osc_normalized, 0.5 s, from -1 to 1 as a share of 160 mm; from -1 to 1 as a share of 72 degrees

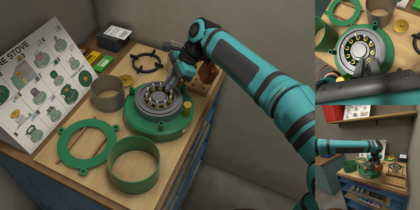R 467 -436 140, 45 22 -87, 43 -90 0, 17. Camera 366 248 827, 13 -64 -75, -98 -20 0

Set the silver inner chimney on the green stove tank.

[0.002, 0.003, 0.086, 0.000, 0.000, 0.000, 0.68]
